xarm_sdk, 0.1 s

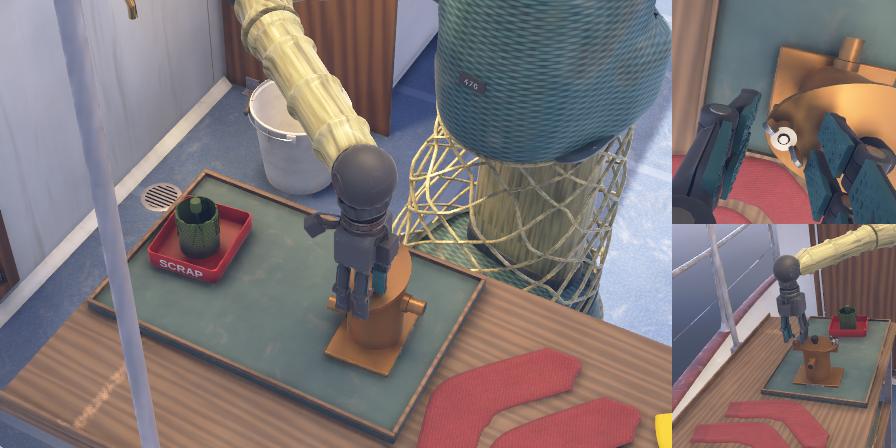R 783 221 1015, 0 1 -100, -98 -21 0, 45. Camera 1635 905 2259, -53 -46 -71, -66 75 1
arm.set_servo_cartesian([782.7, 221.5, 1015.4, 180.0, 0.5, -77.7])
arm.set_gripper_position(340)

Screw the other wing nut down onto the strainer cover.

arm.set_servo_cartesian([782.7, 221.7, 1015.1, 180.4, 0.6, -51.4])
